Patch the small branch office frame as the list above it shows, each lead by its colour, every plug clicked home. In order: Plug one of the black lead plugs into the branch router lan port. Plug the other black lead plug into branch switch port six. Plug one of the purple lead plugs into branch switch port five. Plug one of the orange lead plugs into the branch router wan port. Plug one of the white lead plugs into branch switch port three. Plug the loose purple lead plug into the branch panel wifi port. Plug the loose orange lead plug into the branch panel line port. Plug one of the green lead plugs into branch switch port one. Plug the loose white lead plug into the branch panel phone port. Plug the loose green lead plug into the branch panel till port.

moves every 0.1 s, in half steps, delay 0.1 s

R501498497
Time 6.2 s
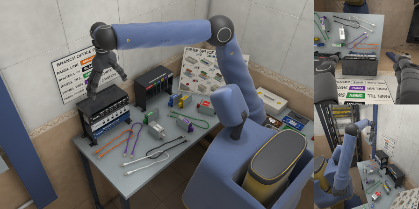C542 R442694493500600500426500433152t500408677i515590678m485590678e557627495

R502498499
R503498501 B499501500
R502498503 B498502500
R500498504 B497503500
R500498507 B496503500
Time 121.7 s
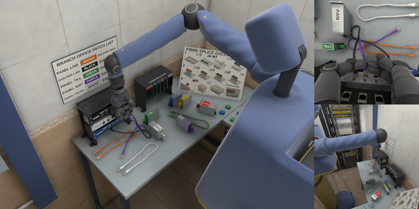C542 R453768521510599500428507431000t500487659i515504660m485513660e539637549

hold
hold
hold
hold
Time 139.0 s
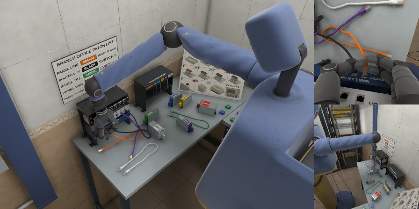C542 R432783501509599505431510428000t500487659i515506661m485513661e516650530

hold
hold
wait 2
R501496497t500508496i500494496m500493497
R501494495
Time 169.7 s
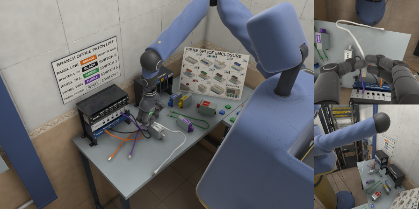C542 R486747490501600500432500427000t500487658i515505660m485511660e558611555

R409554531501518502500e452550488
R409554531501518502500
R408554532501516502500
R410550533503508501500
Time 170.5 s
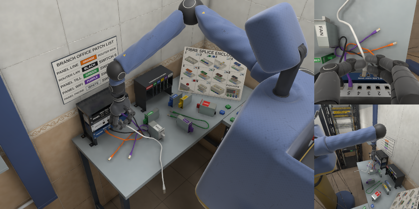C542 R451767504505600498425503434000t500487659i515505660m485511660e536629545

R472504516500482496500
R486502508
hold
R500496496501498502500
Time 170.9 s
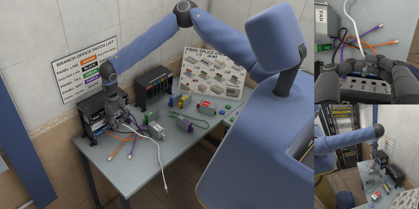C542 R446769508508600498432504427000t500487659i515505660m485511660e529630541

hold
hold
hold
hold
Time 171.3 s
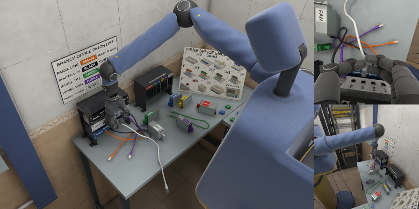C542 R446768508508600499432504427000t500487659i515505660m485511660e530630541

R497498499497502499500
R495498503493502500500
R491500505491502501500
R491500508493502500500
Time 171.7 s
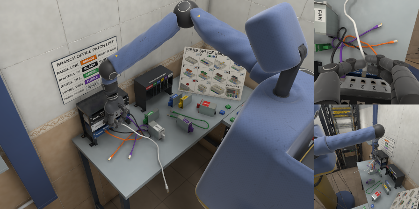C542 R445768508508600495432502427000t500487659i515505660m485511660e530631541

R492498507
R493498504
R493498504
R493498504
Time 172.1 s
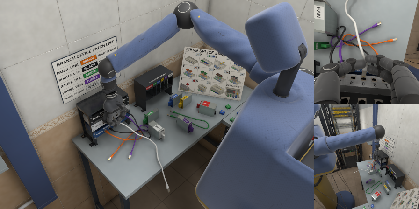C542 R443769510508599493431500428000t500487659i515505660m485511660e530633542

R495496503
hold
R501498497
hold
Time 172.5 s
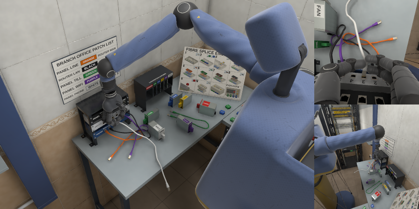C542 R442768511508599493431500428000t500487659i515505660m485511660e530633541

hold
hold
hold
hold
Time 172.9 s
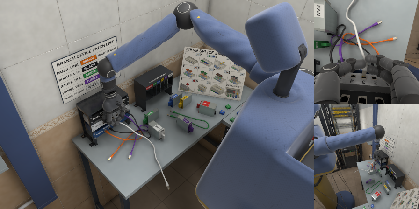C542 R442769511508599493431500428000t500487659i515505660m485511660e530633541

hold
hold
hold
hold
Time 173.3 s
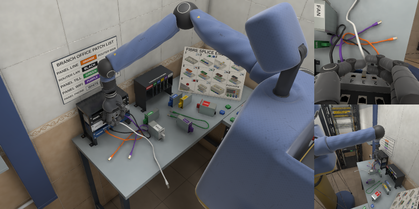C542 R442769511508599493431500428000t500487659i515505660m485511660e530633542

hold
R500496496
R500494496
R500492496
hold
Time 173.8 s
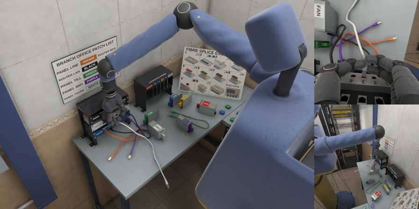C542 R442768511508599493431500428000t500487659i515505660m485511660e530633541

R499496498
hold
hold
hold
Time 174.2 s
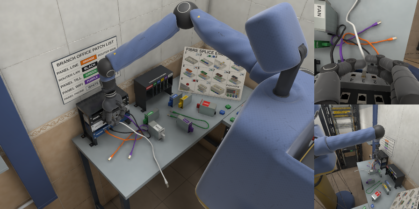C542 R442768511508599493431500428000t500487659i515505660m485511660e530632541

hold
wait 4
R500496496498500501500
hold
R501496497499500503500
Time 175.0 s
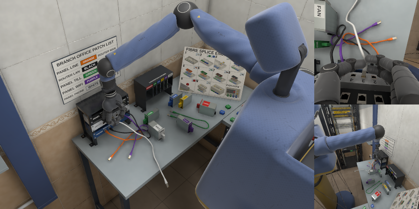C542 R442768511508599492431500428000t500487659i515505660m485511660e530632542

R501496497498500504500
R501494497498500504500
R501494497498500504500
R498496497
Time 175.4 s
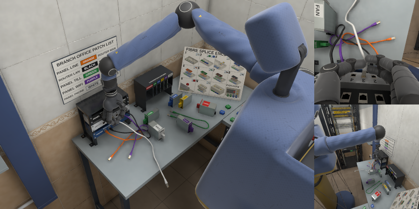C542 R442767511505599491431497428000t500487659i515505660m485511660e532633544

R498498497500498500500
R499498498502496499500
R500496500504496500500
R500498500504494500500
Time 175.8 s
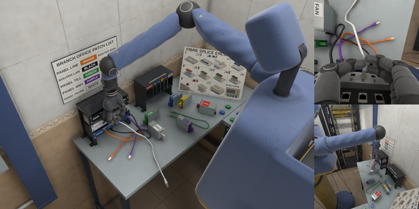C542 R442767511505599490432496427000t500487659i515505660m485511660e533633544

R500498500504494500500
hold
R499498498
hold
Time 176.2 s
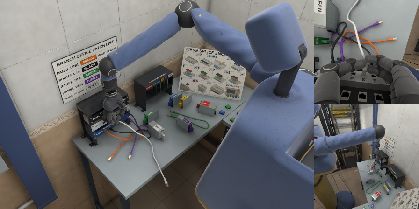C542 R442767511505600493435498424000t500487659i515505660m485511660e532632543

hold
R499498498504498502500
R497500499505498504500
R498500501506500506500
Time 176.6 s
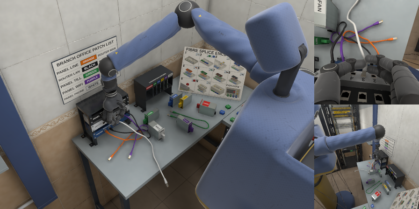C542 R442768511505600494435499424000t500487659i515505660m485511660e532632543

R497500502
R497498502504500502500
hold
R497498499
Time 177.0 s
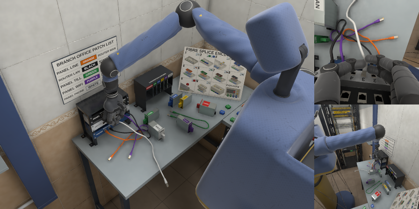C542 R442768512502600497435499424000t500487659i515505660m485511660e532631543

hold
hold
R498498501503500501500
R497498502505500501500
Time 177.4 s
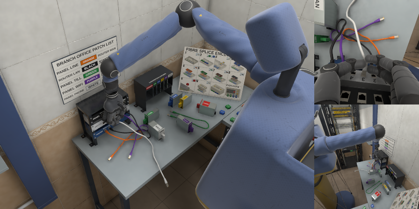C542 R442768512502600497435499424000t500487659i515505660m485511660e532631543

R495498503508498502500
R493498504508498502500
R491498505508498502500
R492498507506498503500
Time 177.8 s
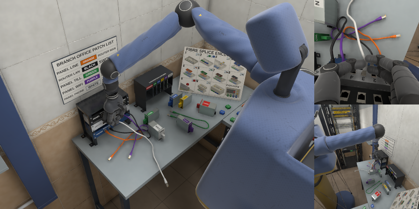C542 R441768512500600502436502423000t500487659i515505660m485511660e531631542

R489498509
R488498511503500501500
R486498512
R483496514
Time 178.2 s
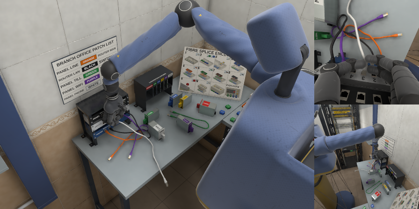C542 R441769513499600505436503423000t500487659i515505660m485511660e531630541

R481496515
R479496516
R481498515
R481496515
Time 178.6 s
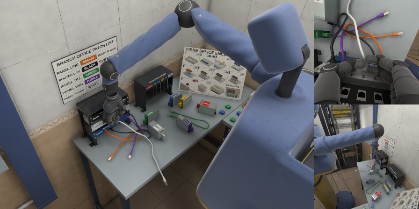C542 R440769514499600505436503423000t500487659i515505660m485511660e530631541

R479496516
R476498518
R497500499500500500500
R497498499
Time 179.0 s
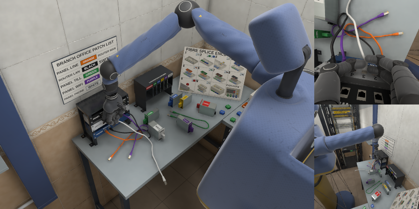C542 R440769514500600505436503423000t500487658i515505660m485511660e530631541

hold
hold
hold
hold
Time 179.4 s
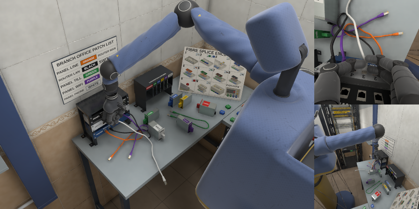C542 R440769514499600505436503423000t500487659i515505660m485511660e530631542

R497496499
Rt500510493i500494495m500491495
R498498497t500501498i500505499m500500498
Rt500493500i500513500m500507500
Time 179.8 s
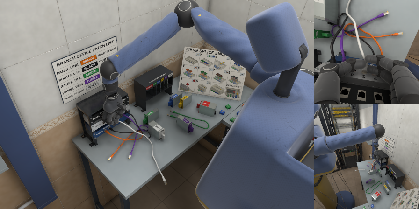C542 R440769514499600505436503423000t500487658i515505660m485512660e531631542

R500496496t500492501i500515501m500508501
Rt500492501m500508501
Ri500505500m500503500
Rt500499500i500501500
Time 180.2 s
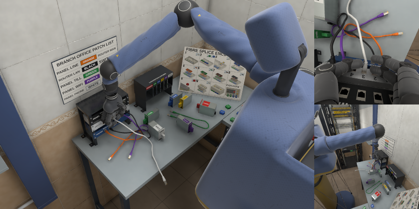C542 R440769513499600505436503423019t500479659i515519660m485520660e531631542

Rt500501500
hold
R501498497
hold
R501496495
R507478484501496502500
R515462473501488502500
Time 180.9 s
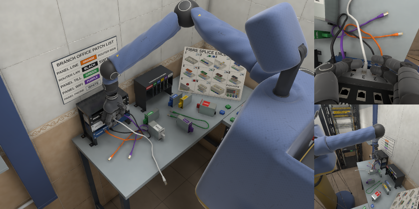C542 R441768513499600505437503423019t500479659i515520660m485520660e531630542

R524454461503474501500
R529462451502460499500e505458493
R527474447501448497500e497462486
R523490448501444497500e495472487
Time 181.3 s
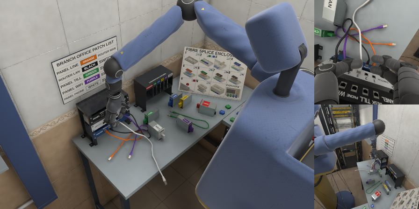C542 R446760505497600506455504411019t500479659i515520660m485520660e533622542

R522500450501442497500e493482488
R522506453498442497500e489486485
R521510456500442496500
R520512459501442497500
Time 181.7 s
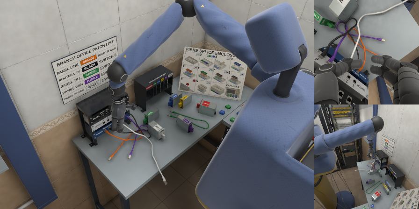C542 R450761496497600505496505400019t500479659i515520660m485520660e532617538

R521516460501442497500
R521518465502442499500e487492485
R522522469502442499500e487492485
R519524473502442499500
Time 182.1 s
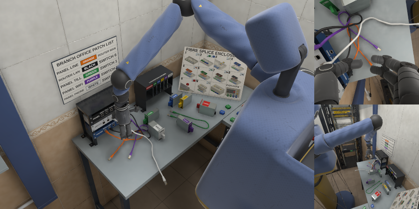C542 R455765488497600505538506408019t500479659i515520660m485520660e528614535

R519530480502442499500
R517532486501442502500
R519538489501442502500e500530512
R518542492501444502500e507544524
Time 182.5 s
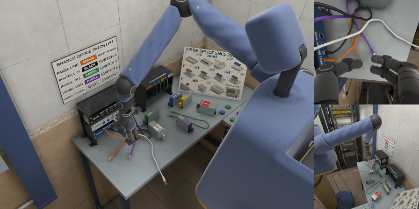C542 R458772485495600505573507432019t500479659i515520660m485520660e526614532

R517546493500448500500e502546520
R513548495500452500500e503554521
R509552492501460502500e513576534
R507556496501468502500e518598540
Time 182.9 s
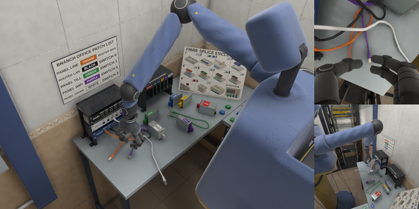C542 R461782484494600503593507463019t500479659i515520660m485520660e526623536

R504550495500478500500e510582526
R502540499500486500500e507562517
R498520497e507540512
R500506496501498502500e503522505
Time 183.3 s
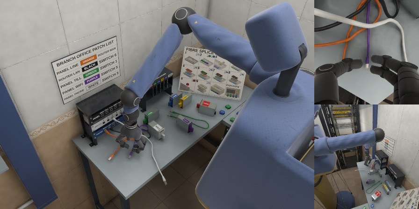C542 R462792484493600501597507477019t500479659i515520660m485520660e529639541

Re500500500
hold
R501498497
R502500499t500503500i500497500m500497500
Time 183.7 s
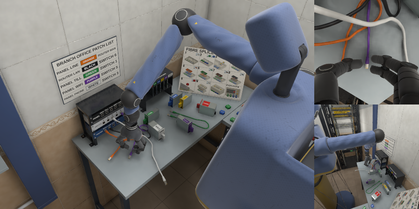C542 R462792483493600502597508478019t500479659i515520660m485520660e529640542

R502510499499500494500t500502499i500498499m500498499
R502520499499500489500t500502500i500498500m500498500
R501526497t500502499i500498499m500498499
R501528497500500496500t500499500i500501500m500501500
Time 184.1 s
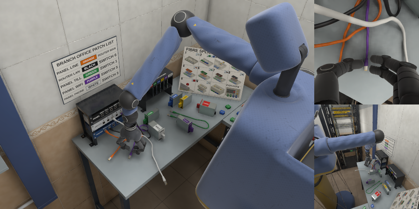C542 R462795484497600501597503478014t500481658i515518660m485518660e528642541

R502524496t500501499i500498500m500498500e498534501
R501518497t500500501i500500501m500500501e509536511
R501512497e512538514
R502506499e510532510
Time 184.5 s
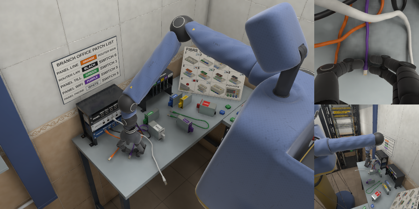C542 R462800484499600500597502478013t500482658i515517660m485517660e527648541

R500502496e504522507
hold
hold
hold
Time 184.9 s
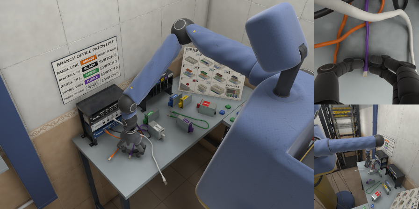C542 R462801484498600501597502478013t500482659i515517660m485517660e528652542

Rt500501499i500499499m500499499
R501500497t500503498i500497499m500497499
R499502498t500501500i500499500m500499500
Rt500502499i500498499m500498499
R501500497t500503499i500498499m500498499
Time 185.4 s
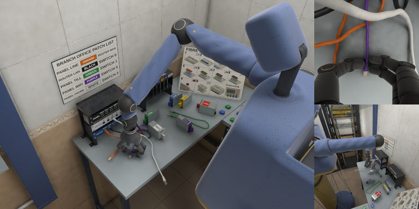C542 R462801484498600501597502478010t500483658i515515659m485516659e528653542

hold
Rm500498500
Ri500499500
Rt500501500
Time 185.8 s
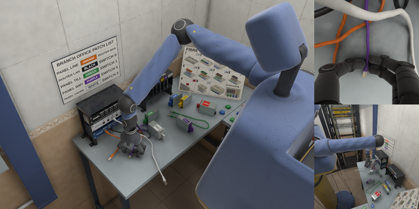C542 R463802484498600501597502478007t500485657i515514659m485515659e528653542

R499500498t500504498i500497499m500496499
Rt500509495i500493497m500492497
Rt500513492i500490495m500489495
Ri500490496
